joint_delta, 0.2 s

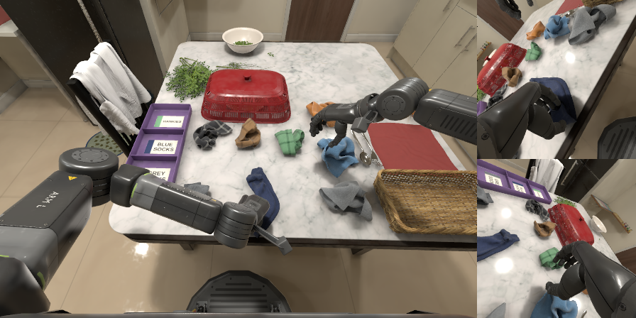R joints 89 62 -99 101 88 -42 -1, 502 -254 179, 0 1 -100, 77 64 1, 44, tips 15 18 124, 21 76 125, 4 77 125, -12 77 122, -27 79 109. L joints 64 16 -107 118 21 -78 85, 296 -52 37, -5 3 -100, -87 48 6, 33, tips 15 -23 124, 21 -71 125, 4 -71 125, -12 -71 122, -28 -73 109. Torso joints 320. Base. Head 0 52. Camera 78 -2 643, 60 0 -80, 0 -100 0

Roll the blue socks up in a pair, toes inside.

Rt500500500i500499500m500500500r500499500l500499500 L505498512485553508479503t500502500i500498500m500498500r500499500l500499500 B500500500 E499499
